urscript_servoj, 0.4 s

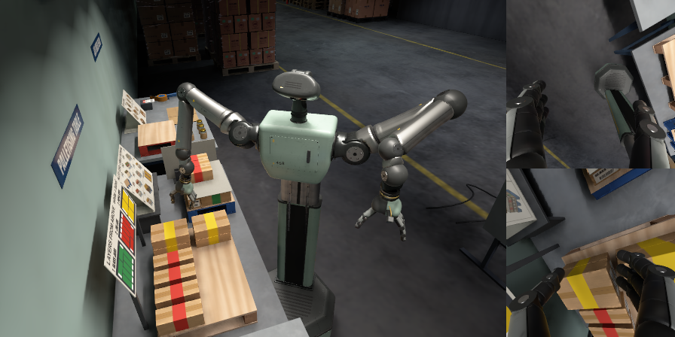R joints 37 123 -105 127 -19 -21 -22, 101 -594 284, 6 -23 -97, -25 94 -24, 78, tips 0 -49 145, 23 47 146, 0 47 147, -23 47 146. L joints 3 127 9 140 -66 32 -121, 331 354 551, 0 0 -100, 0 -100 0, 126, tips 0 76 145, 23 -74 147, 0 -74 147, -23 -74 147. Torso joints 862. Base. Camera 1247 195 1364, -79 -26 -55, -30 95 -3
servoj([0.6455, 2.1543, -1.8398, 2.2251, -0.3274, -0.3678, -0.3816]) # right
rq_move(96) # right
set_thumb([0.000, -0.049, 0.145]) # right
set_index([0.023, 0.047, 0.146]) # right
set_middle([0.000, 0.047, 0.147]) # right
set_ring([-0.023, 0.047, 0.146]) # right
servoj([0.0490, 2.2188, 0.1636, 2.4481, -1.1477, 0.5506, -2.1046]) # left
rq_move(0) # left
set_thumb([0.000, 0.076, 0.145]) # left
set_index([0.023, -0.074, 0.147]) # left
set_middle([0.000, -0.074, 0.147]) # left
set_ring([-0.023, -0.074, 0.147]) # left
set_torso([0.862])
set_base([0.000, 0.000, 0.0000])

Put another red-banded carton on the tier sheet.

servoj([0.6566, 1.9651, -1.5721, 2.1939, -0.5626, -0.3486, -0.5475]) # right
rq_move(97) # right
set_index([0.023, 0.048, 0.146]) # right
set_middle([0.000, 0.047, 0.146]) # right
servoj([0.0468, 2.2181, 0.1631, 2.4482, -1.1469, 0.5483, -2.1044]) # left
set_torso([0.863])
set_base([0.000, 0.000, -0.0002])
